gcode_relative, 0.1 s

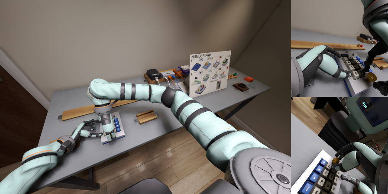R 397 -6 53, -1 0 -100, -99 10 1, 24, tips 13 21 105, 20 58 106, 5 57 105. L 457 47 35, -1 -87 -50, -100 1 0, 38, tips 16 -5 105, 15 -73 106, 6 -37 61. Base. Camera 175 -34 489, 62 -34 -71, -40 -91 8

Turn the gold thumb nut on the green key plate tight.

T1 G91 G1 X-0.1 Y-0.8 Z-0.3 A0.0 B-0.2 C0.2 S23.2
T2 G91 G1 X0.0 Y0.0 Z0.0 A0.0 B0.0 C0.0 S37.3
